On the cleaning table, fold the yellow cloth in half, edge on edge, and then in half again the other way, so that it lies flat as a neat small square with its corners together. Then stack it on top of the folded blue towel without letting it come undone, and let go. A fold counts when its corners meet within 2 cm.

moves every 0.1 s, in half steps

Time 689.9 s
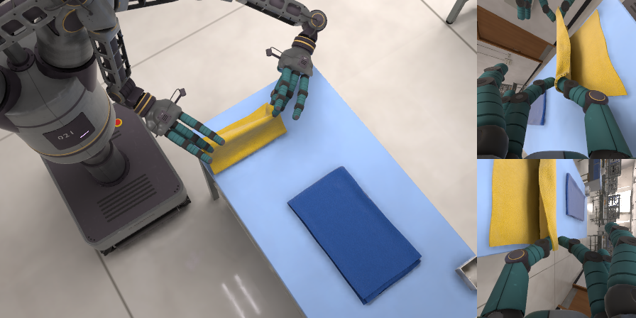C568 R453874408577548458529415456000t500486732i537624732m500514736r463624732e384721456 L517875445458532415471584546000t500514732i537375732m500487736r463376732e450807536

hold
hold
hold
hold
hold
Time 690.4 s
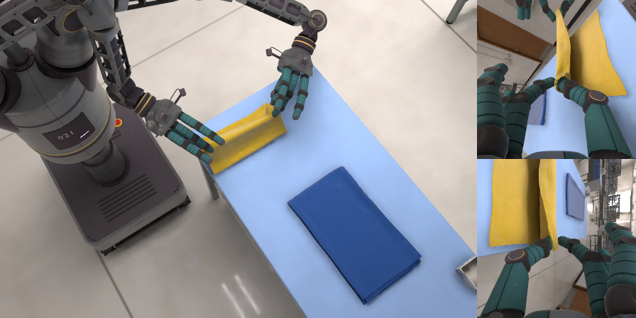C568 R453874408577548458529415456000t500486732i537624732m500514736r463624732e384721456 L517875445458532415471584546000t500514732i537375732m500487736r463376732e450807536

hold
hold
hold
hold
hold
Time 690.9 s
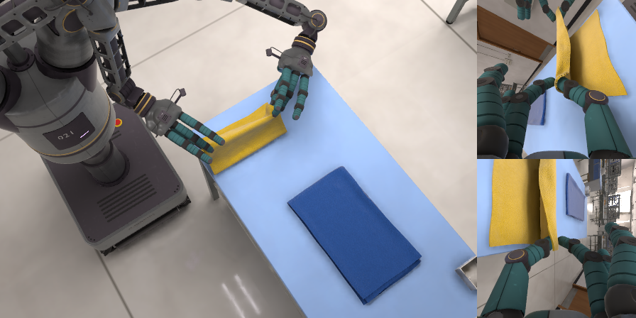C568 R453874408577548458529415456000t500486732i537624732m500514737r463624732e384721456 L517875445458532415471584546000t500514732i537375732m500487736r463376732e450807536

hold
hold
hold
hold
hold
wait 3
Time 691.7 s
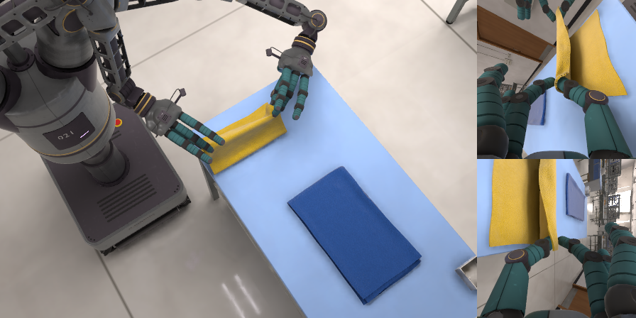C568 R453874408577548458529415456000t500486732i537624732m500514737r463624732e384721456 L517875445458532415471584546000t500514732i537375732m500487736r463376732e450807536

hold
hold
hold
hold
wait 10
R498498504503500501500 L497498502
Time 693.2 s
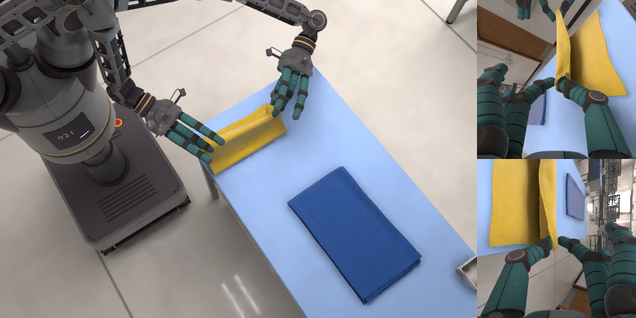C568 R453874408577548458529415456000t500486732i537624732m500514737r463624732e384721456 L517875445458532415471584546000t500514732i537375732m500487736r463376732e450807536

R497500506 L498500504503500501500
R496504509506500503500 L497502506506500503500
R494508513510500506500 L496504509510500506500
R491512517514500508500 L495508512514500508500
R490516522516500512500 L495512515515500510500
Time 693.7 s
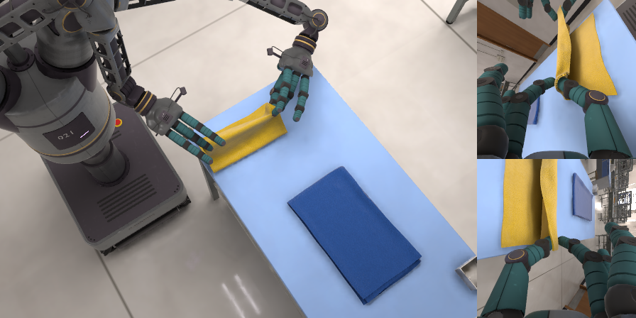C568 R452878411574555462533421448000t500486732i537624732m500514736r463624732e384718452 L517878447456536418466578552000t500514732i537375732m500487736r463376732e451806535

R492516523518498511500 L494514517518500511500
R493516520518498511500 L496514516518500511500
R490518519519498512500 L497514515518502511500
R492518518519500512500 L494516513517502509500
R495518515519500512500 L494516510517502509500
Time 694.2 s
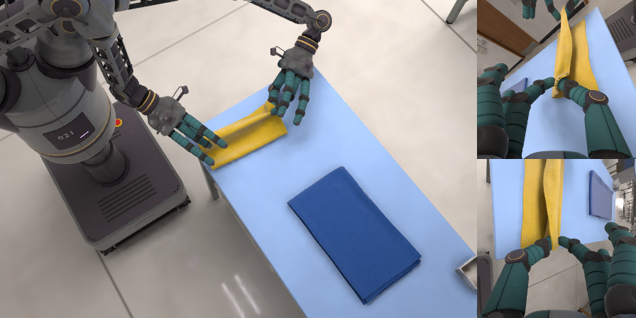C568 R451884417568568472540434437000t500486732i537624732m500514736r463624732e385713441 L516883451452543424459565564000t500514732i537375732m500487736r463376732e455802532

R495520515518498511500 L495516512519500510500
R493518511517498509500 L496514509517500509500
R494514510514498508500 L495510507513500506500
R495506507510498506500 L496506505509502504500
R495502503506500503500 L496500505
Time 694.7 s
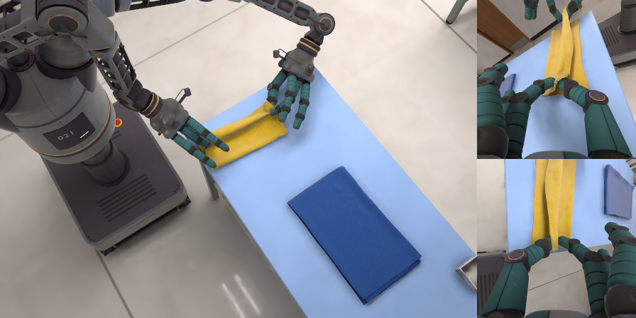C568 R450889420563575481545444430000t500486732i537624732m500514736r463624732e386712429 L516888453448548429455554571000t500514732i537375732m500487736r463376732e458801528

R497500502504500502500 L497498502503500501500
hold
hold
hold
hold
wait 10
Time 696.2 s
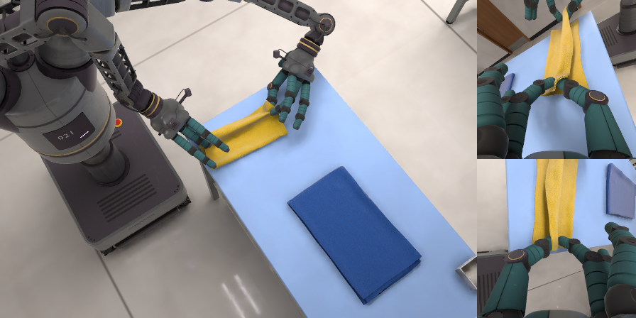C568 R450889420562576481545446429000t500486732i537624732m500514736r463624732e386711427 L516888453448549430454554571000t500515732i537375732m500487736r463376732e458800528

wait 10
R498488497 L498490497
R500480488 L500480491
R504466479e489476493 L503468485
R509456472 L506458478
R512450468 L507454473
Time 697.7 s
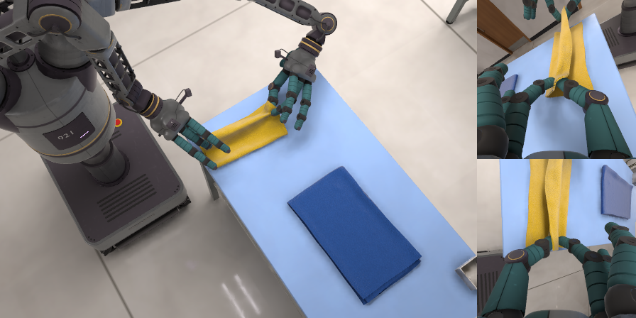C568 R451883416562576481545446429000t500486732i537624732m500514736r463624732e383706425 L517883450448549430454553571000t500515732i537375732m500487736r463376732e459798528

R512450465 L509454472
R515454462503500501500 L512458468501500502500
R520458454504500502500 L514462464504500502500
R521462449504500502500 L516466459504500502500
R521464449504502502500 L517470461504500502500
